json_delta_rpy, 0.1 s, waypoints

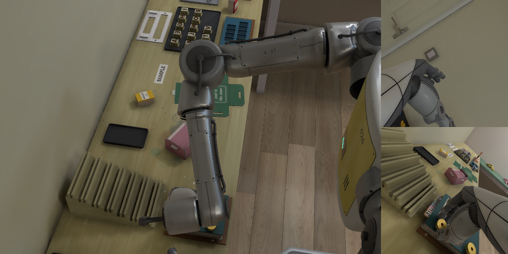R 491 32 50, 0 0 -100, 11 -99 0, 19, tips 15 31 135, 26 68 137, 6 66 136, -11 44 71. L 486 332 371, 79 -60 12, -61 -79 -2, 104, tips 9 10 133, 25 -112 135, 6 -113 135, -11 -113 131. Base. Camera 360 665 1176, 10 -64 -76, -98 -17 1

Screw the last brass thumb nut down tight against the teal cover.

{"right": {"position": {"x": -0.1, "y": 0.9, "z": -2.6}, "rotation": {"roll": 0.4, "pitch": -0.1, "yaw": -0.2}, "grip": 0.03, "thumb": {"thumb_x": 0.0, "thumb_y": 2.0, "thumb_z": 0.0}, "index": {"index_x": 0.0, "index_y": -4.0, "index_z": -1.0}, "middle": {"middle_x": 0.0, "middle_y": -1.0, "middle_z": 0.0}, "ring": {"ring_x": 0.0, "ring_y": 0.4, "ring_z": -1.6}}, "left": {"position": {"x": 0.9, "y": 0.0, "z": -0.2}, "rotation": {"roll": 0.1, "pitch": 0.0, "yaw": 0.0}}, "base": {"forward": 0.7, "left": 0.0, "turn_left": 0.0}}
